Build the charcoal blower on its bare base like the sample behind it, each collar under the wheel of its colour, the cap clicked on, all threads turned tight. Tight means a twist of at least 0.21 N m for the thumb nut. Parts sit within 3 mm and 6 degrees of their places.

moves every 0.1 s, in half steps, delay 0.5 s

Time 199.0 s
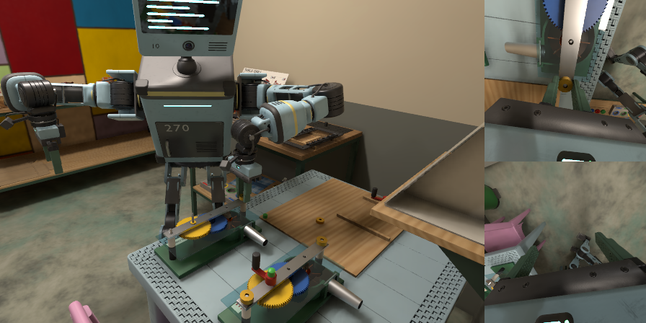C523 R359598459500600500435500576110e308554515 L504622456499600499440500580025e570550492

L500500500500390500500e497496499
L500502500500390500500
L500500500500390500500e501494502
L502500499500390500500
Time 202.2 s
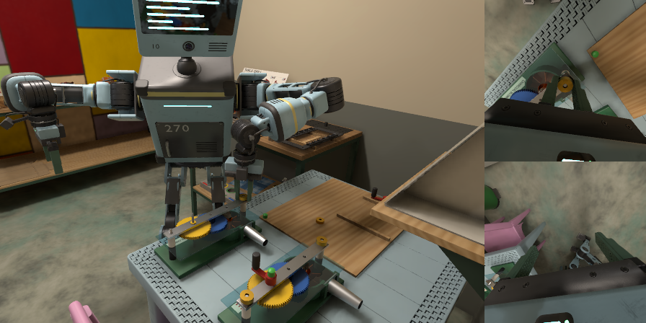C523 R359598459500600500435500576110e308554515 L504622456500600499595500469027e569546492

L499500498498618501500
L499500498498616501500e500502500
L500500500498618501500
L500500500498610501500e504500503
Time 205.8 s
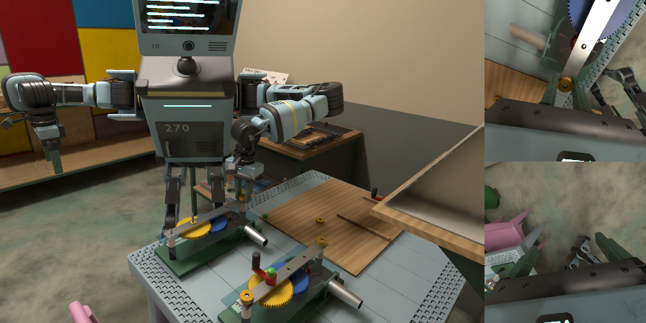C523 R359598459500600500435500576110e308554515 L503622456500600500419500559027e570549491

L503478501502498499500
L521470501502480499500
L554470501500452500500e535482541
L580482505500430500500
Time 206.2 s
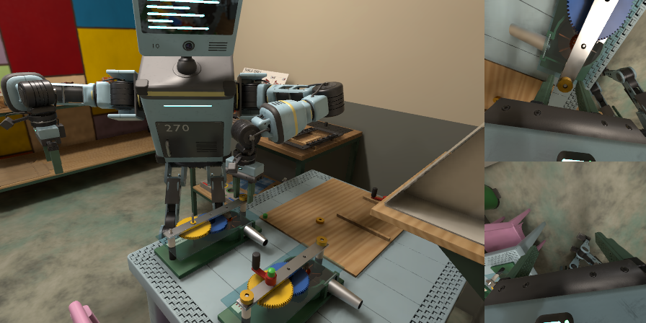C523 R359598459500600500435500576110e308554515 L503622456499600499420500560042e570549492

L593502505500420500500
L596520506500416500500
L597528505502414499500
L596532506502414499500e538520562
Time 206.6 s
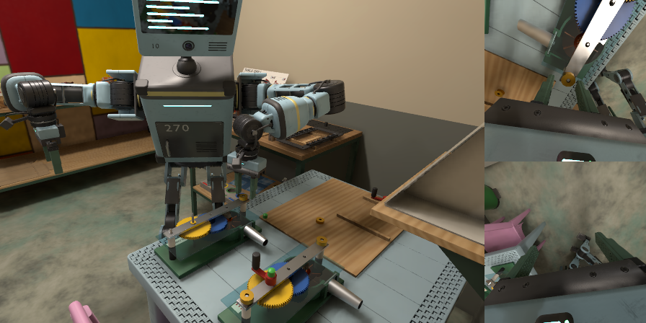C523 R359598459500600500435500576110e308554515 L507617456500600500414500551042e571548493

L598536507501412497500e533516560
L597536505499414498500e525516554
L597536505500414500500
L597538505500416500500
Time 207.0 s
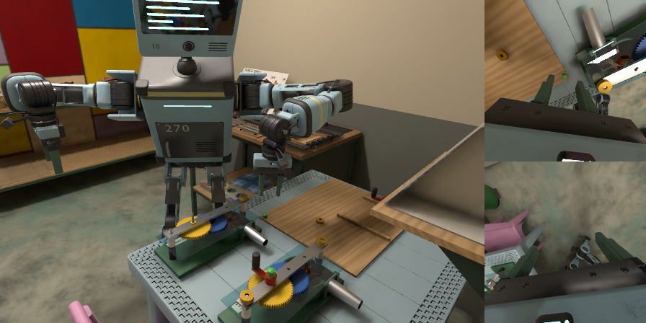C523 R359598459500600500435500576110e308555515 L527619457499600499400499493042e582549507

L591540506499420498500
L575538505499432498500
L550532503502454499500
L527520501502476499500
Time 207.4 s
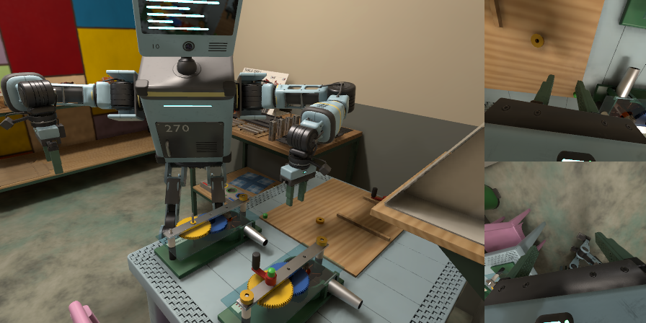C523 R359598459500600500435500576110e308555515 L548626459499600499426499433042e590553520

L509508500500492500500
hold
hold
hold
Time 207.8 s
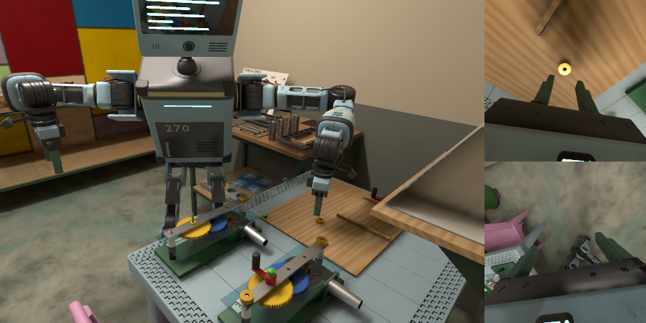C523 R359598459500600500435500576110e308555515 L566635460500600499472499404042e593558529

L499500498
hold
hold
hold
L500510500499500498500
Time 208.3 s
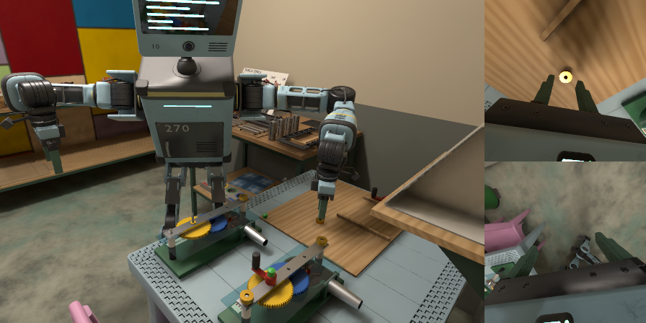C523 R359598459500600500435500576110e308555515 L568636460500600499478499402042e593559529

L499522498
L499532498
L500534500e497500488
L500528500
L500516500
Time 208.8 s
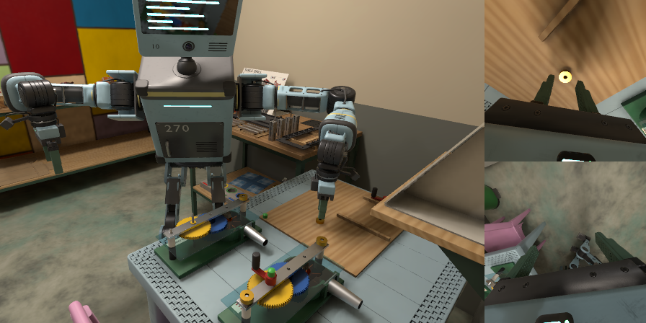C523 R359598459500600500435500576110e308555515 L568636460500600499478499402042e593559529

hold
hold
hold
L499500498500500500477
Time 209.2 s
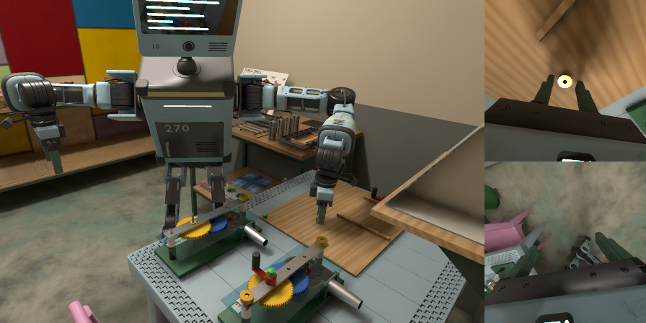C523 R359598459500600500435500576110e308554515 L568643460500600499478499402042e593560527

hold
L500500500
hold
hold
hold
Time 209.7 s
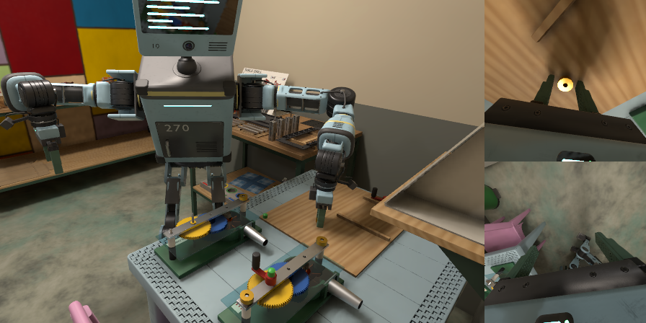C523 R359598459500600500435500576110e308554515 L568645460500600499478499402042e592560527

L497488499500496500490
L491472495500490500500
L469456486500470500500
L444448475500448500500
L426450469500432500500
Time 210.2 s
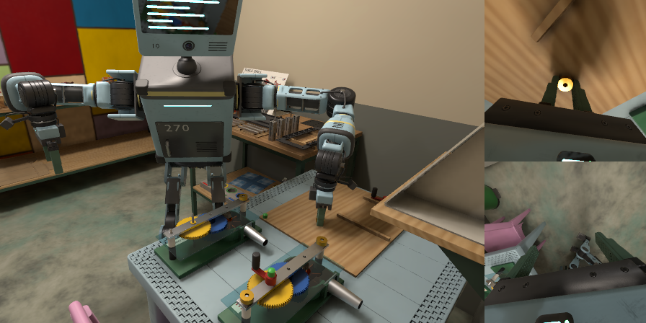C523 R359598459500600500435500576110e308554515 L568645460500600499478499402026e592560526

L417458464502422499500e476476440
L412466464503418501500e468474431
L411472462500416500500e464478433
L414476463498418501500e460484435
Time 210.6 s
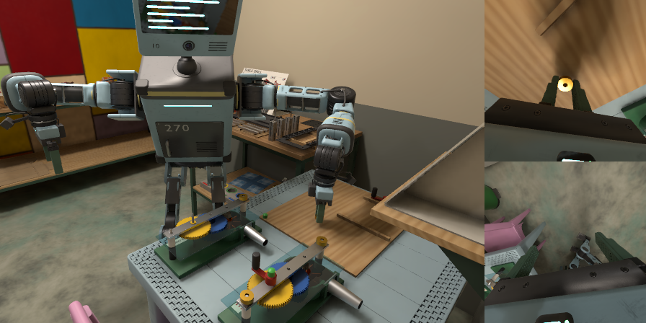C523 R359598459500600500435500576110e308554515 L565639458500600499489499401026e592559526

L415478465500418500500e457484436
L414478463500416500500e453484438
L414478463498416501500e446486437
L414478463498418501500e443486440
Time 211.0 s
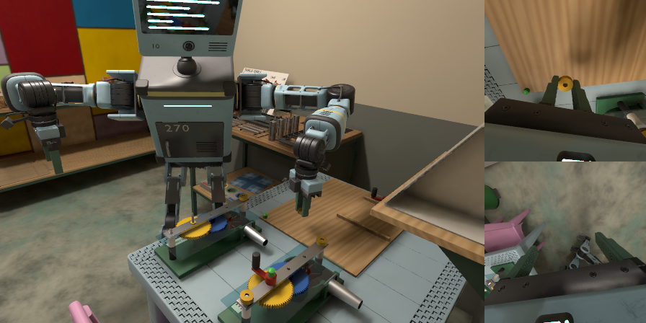C523 R359598459500600500435500576110e308554515 L548630451501600500543500410026e587554513

L414478463500418500500e437484441
L412478464500416500500e435482446
L414478463498418501500e432486450
L414478463498418501500e430484455
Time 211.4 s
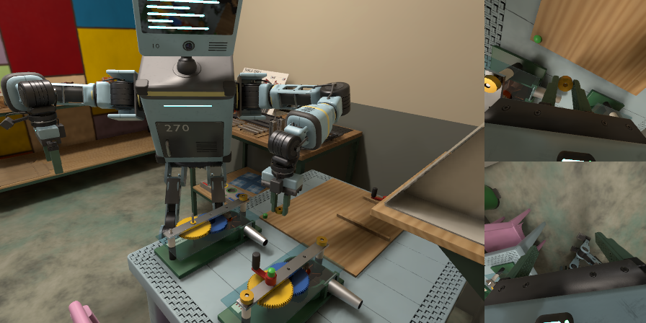C523 R359598459500600500435500576110e308554515 L529625443501600500588499452026e577551499

L414478463500416500500e421486455
L412478464500416500500e419490459
L412480464500416500500e414490463
L414480463498418501500e415490469
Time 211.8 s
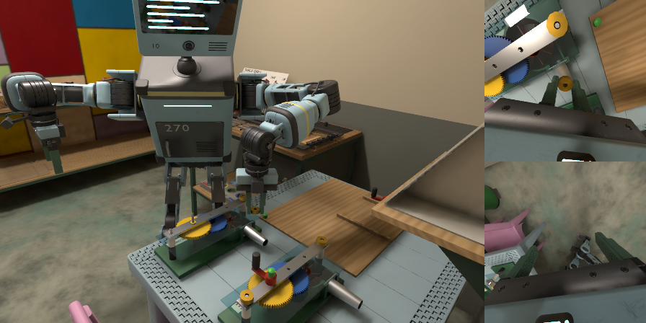C523 R359598459500600500435500576110e308554515 L510620435501600500599499512026e564547486

L414484463498418501500e412498473
L413484461498418501500e408498479
L415492465498418501500e403502481
L418504466498422501500
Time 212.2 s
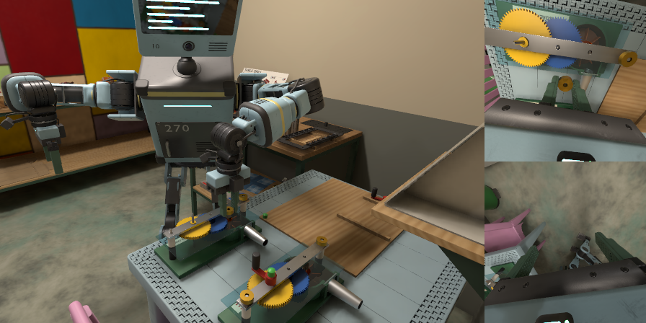C523 R359598459500600500435500576110e308554515 L491615427500600500574499568026e547544477

L427516468498430501500
L452526478500452500500
L478528491499478498500
L494518496497492499500
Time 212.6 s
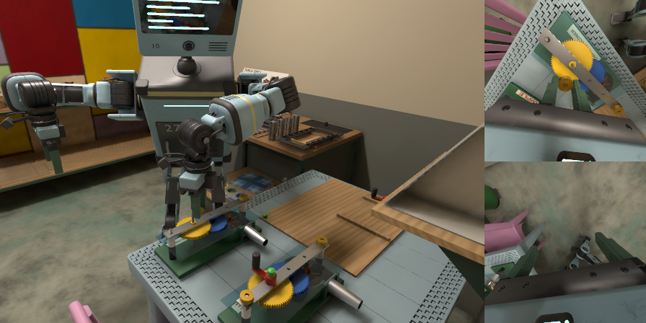C523 R359598459500600500435500576110e308554515 L472611419500600500521500598026e527543471

L500506500
hold
hold
hold
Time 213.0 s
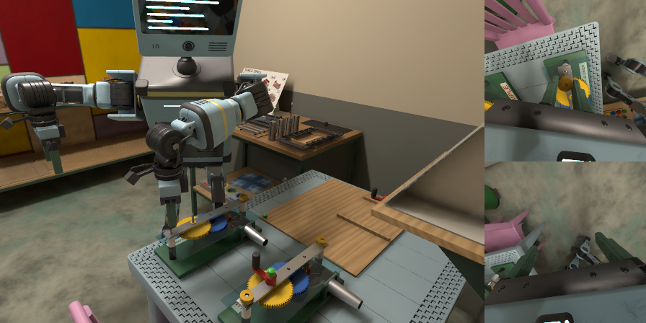C523 R359598459500600500435500576110e308555515 L456614413499600500471500596026e508548469

L500504500501502502500
L500510500
L500510500
L500508500
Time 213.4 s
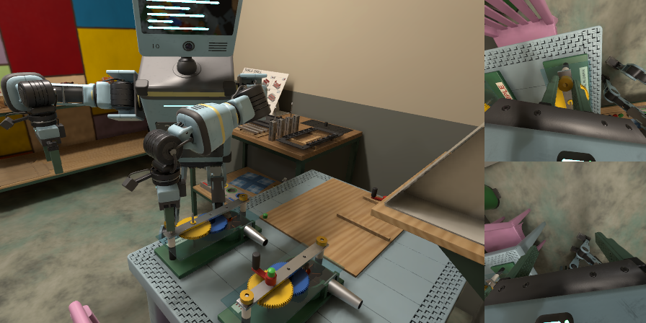C523 R359598459500600500435500576110e308555515 L456617412500600499468501595026e507549469

L500510500
L500512500
L500512500
L500508500
L502506499500500500500
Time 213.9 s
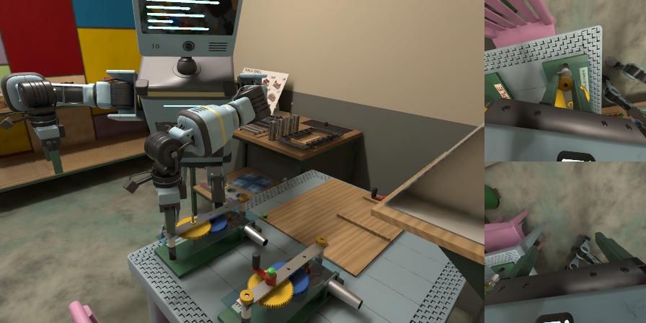C523 R359598459500600500435500576110e308555515 L456618412499600499469500595026e508550469

hold
hold
L502506499500548500500e503502501
L501506497500596500500
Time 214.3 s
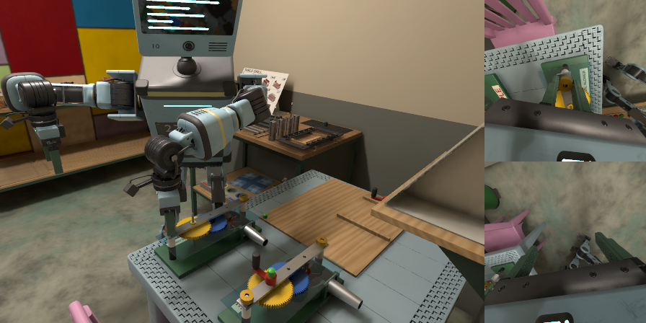C523 R359598459500600500435500576110e308555515 L456620413499600500469500595026e507551468

L501506497500616500500
L501506497498618501500e504510498
L501506497498616501500
L501506497498616501500
L501506497498616501500e501508497
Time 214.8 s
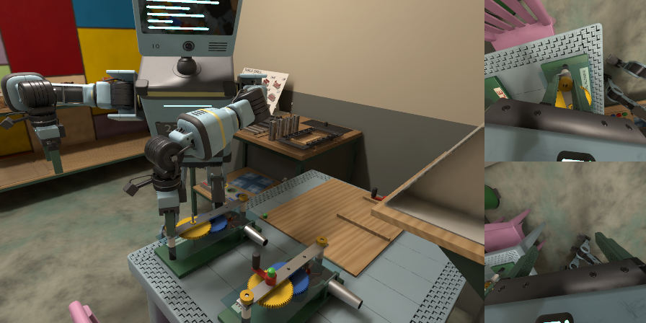C523 R359598459500600500435500576110e308555515 L456620413499600500482500598025e507552468

L501506497498616501500
L498506496498618501500
L498506496499618503500e503506501
L498506496499618503500
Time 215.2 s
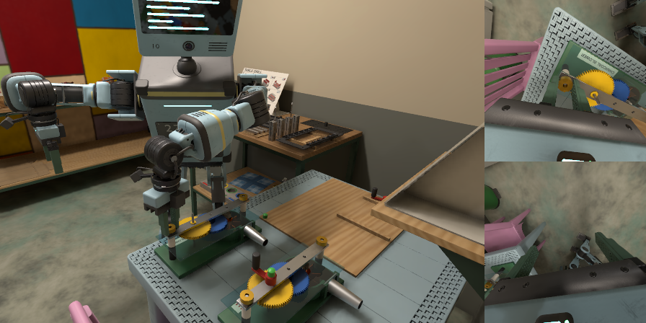C523 R359598459500600500435500576110e308554515 L456620413499600500554500584025e508554468

L499506498498616501500
L499506498499618503500e504510498
L499506498499616503500
L499506498499616503500e502504499
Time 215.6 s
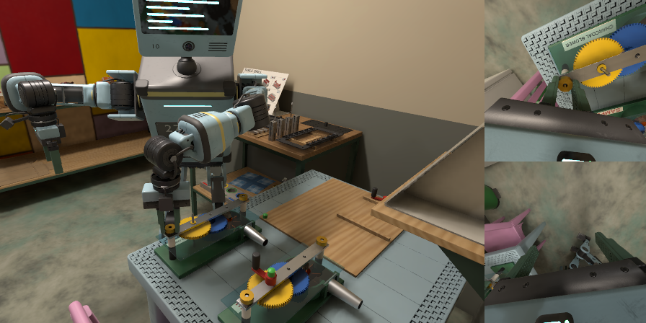C523 R359598459500600500435500576110e308555515 L456620413500600500600500504025e508556468

L497506499499618503500
L497506499498616501500
L497506499498618501500
L497506499499618503500e505502502
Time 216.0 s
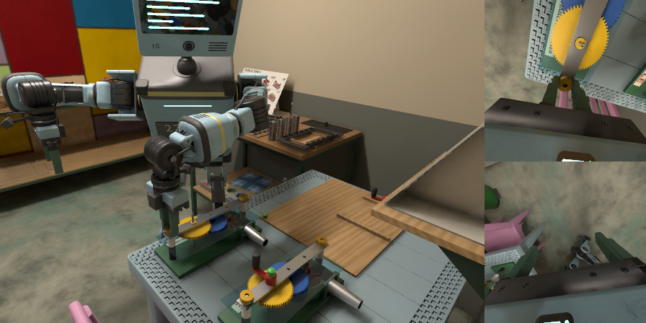C523 R359598459500600500435500576110e308554515 L456620413500600500567500426025e508557468

L498506501499616503500
L500506500499618503500
L500506500499618503500
L500506500499616503500e507504501
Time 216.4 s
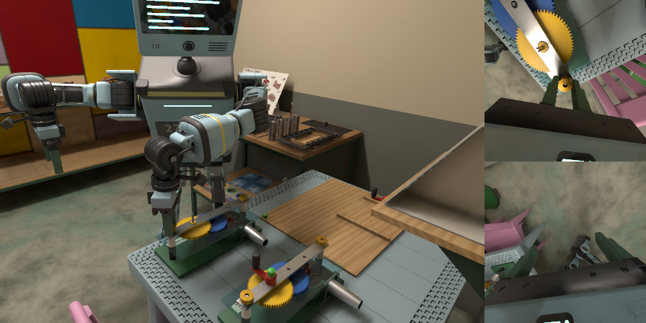C523 R359598459500600500435500576110e308555515 L456621413500600500488500401025e509558468

L500506500499618503500
L500506500499618503500
L500506500499608503500e507502501
L500506500499570503500
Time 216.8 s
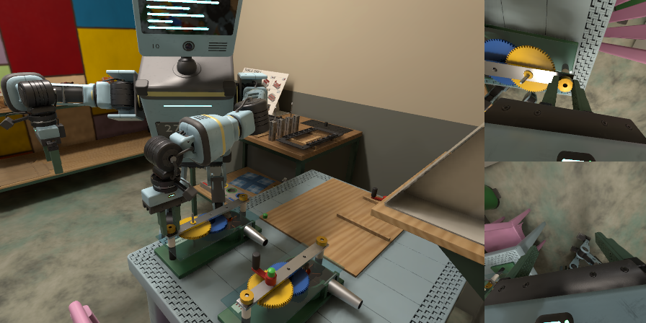C523 R359598459500600500435500576110e308555515 L456621413500600500416500445025e509559468

hold
hold
L500506500500502500500
hold
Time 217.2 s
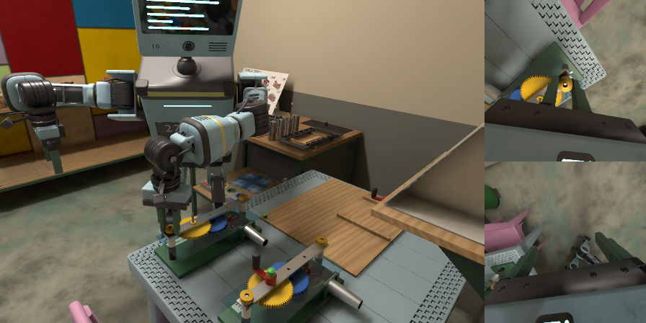C523 R359598459500600500435500576110e308555515 L456621413500600500404500528025e509560468

hold
L500504500500450500510
L500504500500402500509
L500502500503384501500e497496499
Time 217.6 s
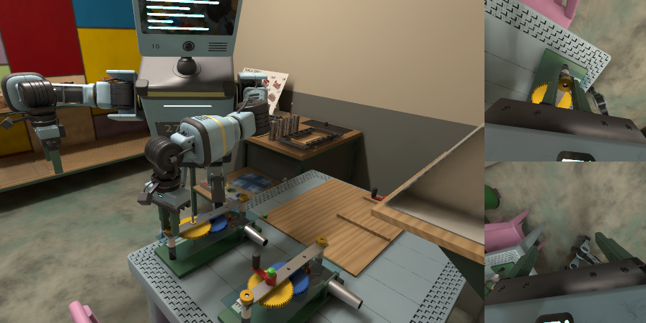C523 R359598459500600500435500576110e308555515 L456621413499600500417500555025e509559468

L500498500503384501500
L498496501500382500500
L498498501499382498500e500496500
L500500500502382499500
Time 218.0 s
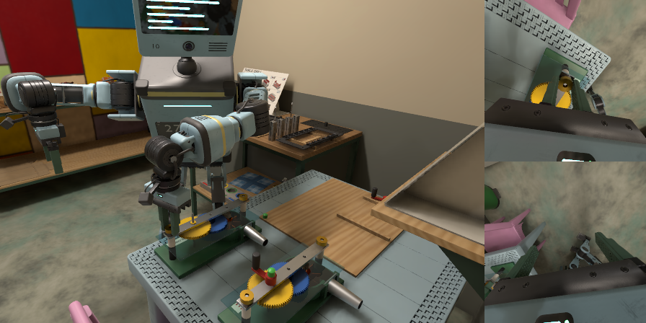C523 R359598459500600500435500576110e308555515 L456621413499600500410500544028e509559468

L499500498502382499500e494494501
L499500498502382499500
L500498500500384500500e500490500
L500500500500382500500
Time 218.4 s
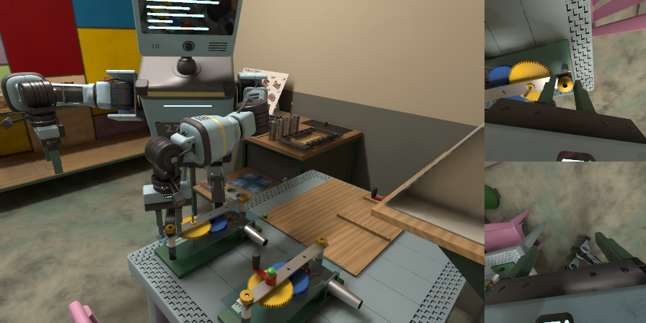C523 R359598459500600500435500576110e308555515 L456621413499600500409499459034e510559468

L502500499502382499500
L500502500502382499500e499496503
L500500500500382500500
L500500500500384500500e497490499
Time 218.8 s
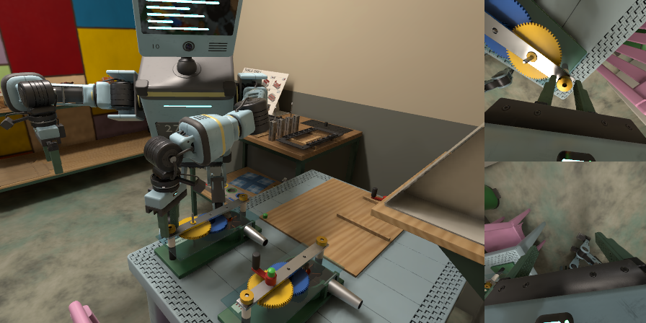C523 R359598459500600500435500576110e308555515 L455621412499600500474500404034e509558468

L502500499502382499500
L500500500502382499500
L500500500500382500500e501492502
L500500500500384500500
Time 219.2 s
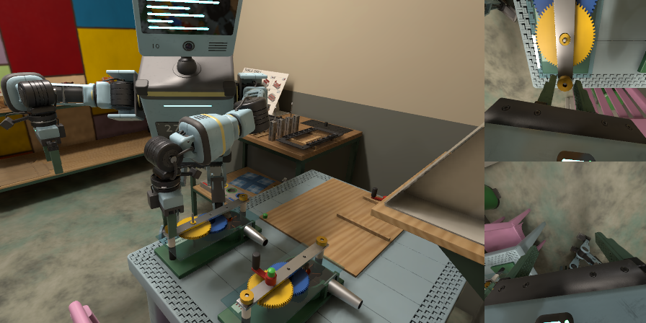C523 R359598459500600500435500576110e308554515 L456621412499600500558500419034e508557468

L500500500500384500500
L501502502501382502500e502490499
L502500499501382502500
L502498499502382499500
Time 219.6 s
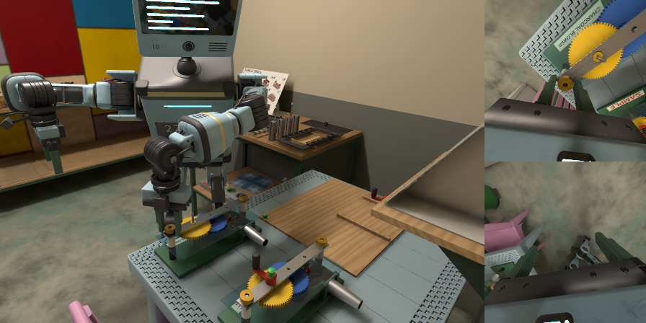C523 R359598459500600500435500576110e308555515 L456621412500600500600500493034e508556468

L501500502502382499500e494488501
L499500503502382499500
L500498500500390500500
L500500500500430500500
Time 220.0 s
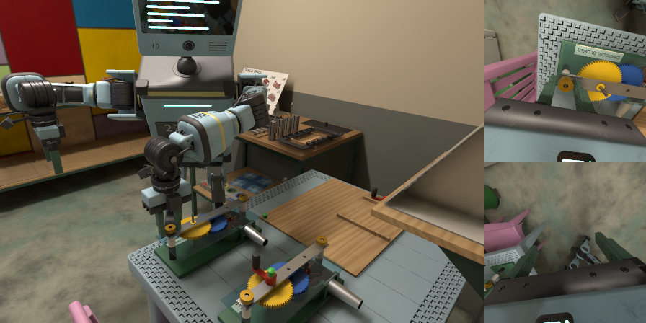C523 R359598459500600500435500576110e308554515 L456621412499600500569501572034e508554468

hold
hold
hold
L500500500500548500483
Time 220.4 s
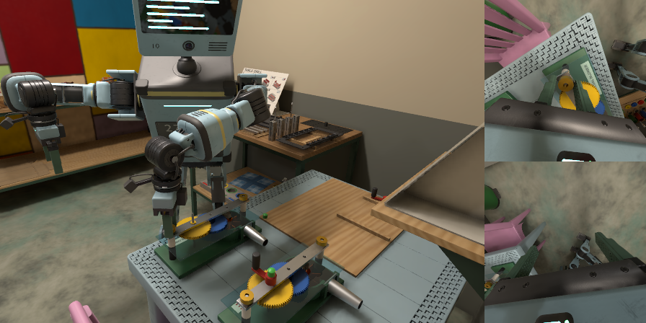C523 R359598459500600500435500576110e308554515 L456621412499600500488500599034e507552468

L500502500500598500500e500506500
L502502499498618501500
L501502497498618501500
L499502498498616501500e499506498
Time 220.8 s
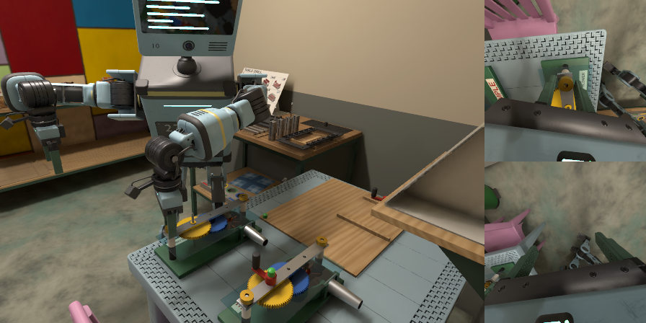C523 R359598459500600500435500576110e308554515 L456621412499600500459500591034e507551468

L499502498498616501500
L499502498498618501500
L499502498498618501500e502506499
L499502498498616501500
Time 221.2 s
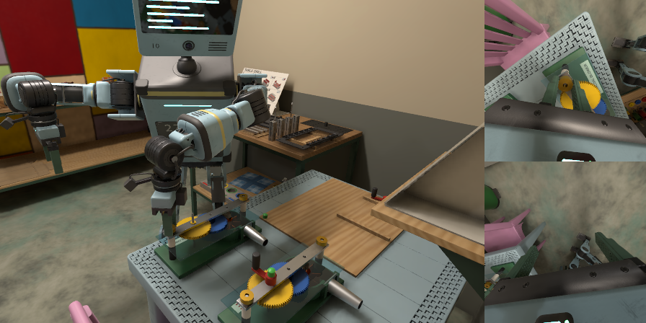C523 R359598459500600500435500576110e308554515 L456621413499600500515500599026e508553468

L499502498498620501500
L499502498499618503500e504506500
L499502498499618503500
L499502498499618503500
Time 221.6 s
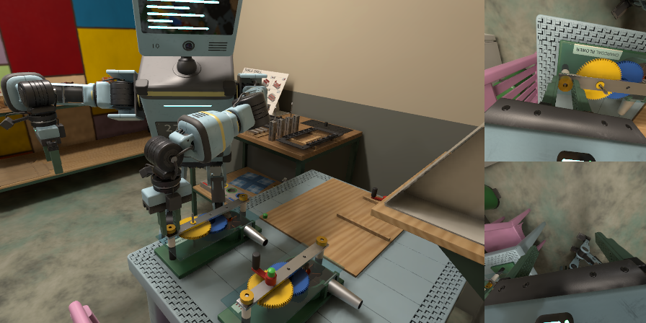C523 R359598459500600500435500576110e308554515 L456621412500600500586500551025e508555468

L499502498499618503500e504502500
L499502498499618503500
L499502498499618503500
L499502498499618503500
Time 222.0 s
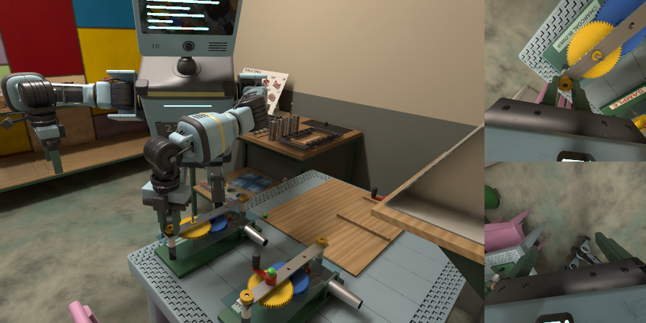C523 R359598459500600500435500576110e308554515 L456621412500600500594500467025e508556468

L499502498499616503500e502502499
L500502500499618503500
L500502500499618503500
L500502500499618503500e504506498
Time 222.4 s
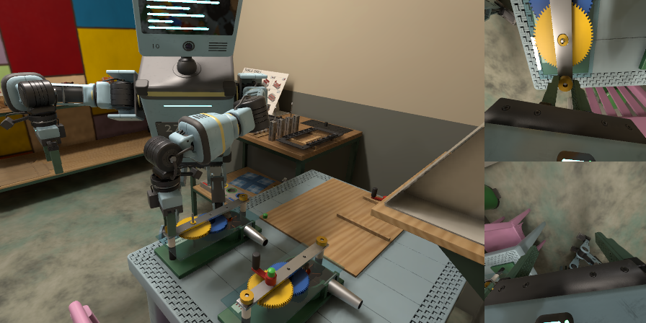C523 R359598459500600500435500576110e308555515 L456621412500600500535500406025e508557468

L500502500498618501500
L499502498498620501500
L500502500499618503500e507502501
L499502498499616503500
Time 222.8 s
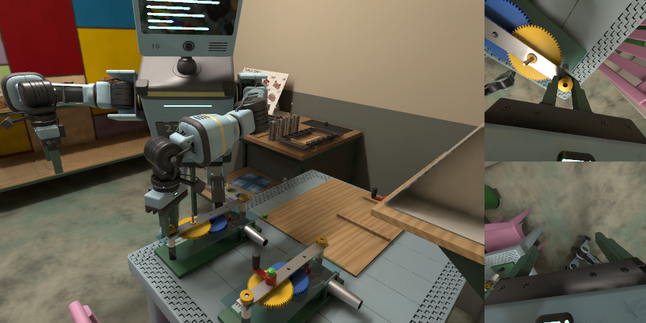C523 R359598459500600500435500576110e308554515 L456621413500600500450500414025e509558468

L499502498499608503500
L499502498499570503500
hold
hold
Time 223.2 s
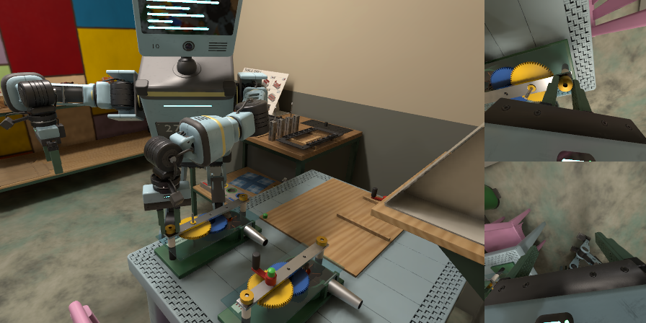C523 R359598459500600500435500576110e308555515 L456621413500600500401500485025e509560468

hold
L500502500501452502510e502492499
L500502500501402502509
L499502498500384500500
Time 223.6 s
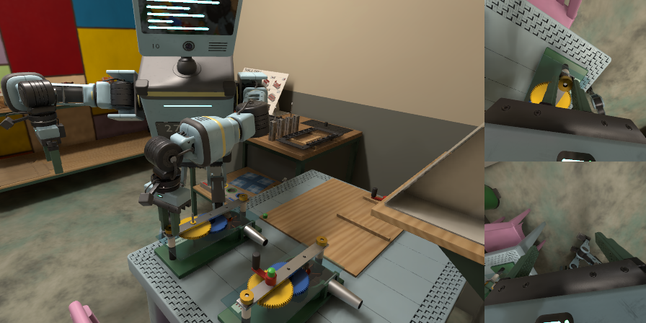C523 R359598459500600500435500576110e308555515 L456621413500600500416500554025e509560468

L499498498500382500500e501494502
L498498501500382500500
L500498500500384500500
L500500500503382501500e497498499
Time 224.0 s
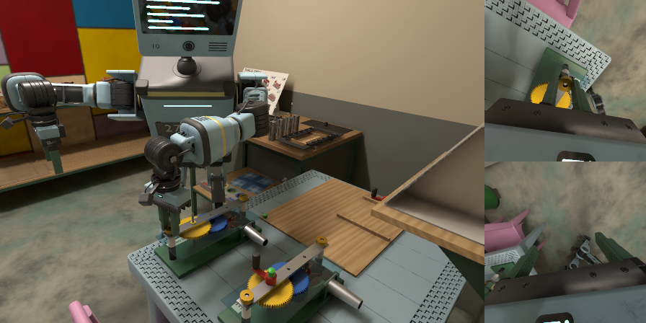C523 R359598459500600500435500576110e308555515 L456621413500600500410500544025e509560468

L500500500503382501500
L497500499500382500500e495494498
L498500501502382499500
L500500500502384499500e496494500
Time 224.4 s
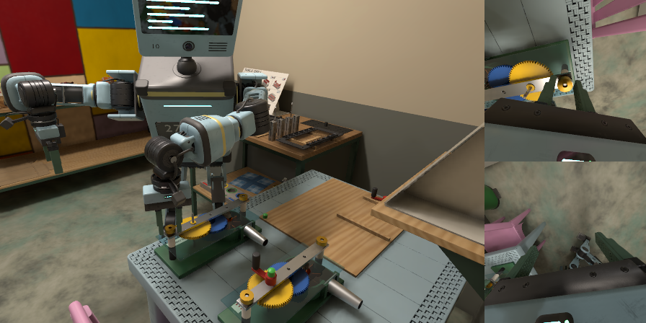C523 R359598459500600500435500576110e308555515 L456621412499600499409499459034e509559468

L502502499502382499500
L502500499500382500500e499492498
L500500500502382499500
L500498500502382499500
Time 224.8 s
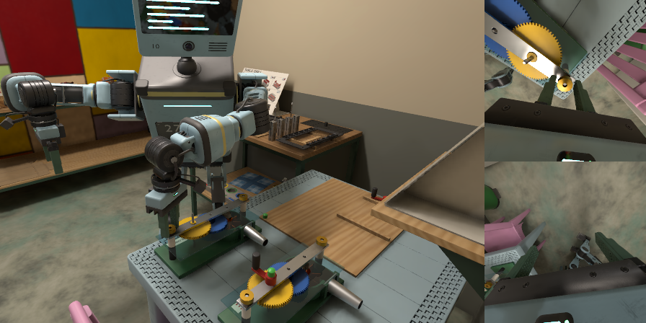C523 R359598459500600500435500576110e308555515 L456621412499600500474499403034e509558468

L500500500500384500500e500492500
L502500499500382500500
L502500499502382499500
L500502500502382499500e496494502
